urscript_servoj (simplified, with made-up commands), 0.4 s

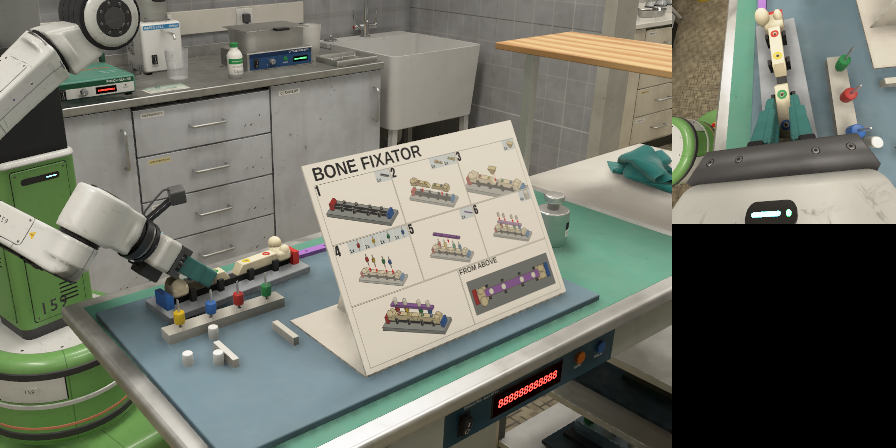R joints 95 61 -109 100 -73 68 -86, 670 -70 58, 8 74 -67, 99 -10 1, 19. Torso joints 474. Base. Camera 1583 -733 599, -63 68 -38, 73 68 0
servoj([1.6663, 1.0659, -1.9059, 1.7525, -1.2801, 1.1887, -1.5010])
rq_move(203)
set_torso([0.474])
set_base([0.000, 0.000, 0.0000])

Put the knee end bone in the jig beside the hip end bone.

servoj([1.6679, 1.0639, -1.9058, 1.7497, -1.2776, 1.1905, -1.5050])
rq_move(170)
set_base([0.000, 0.000, 0.0001])
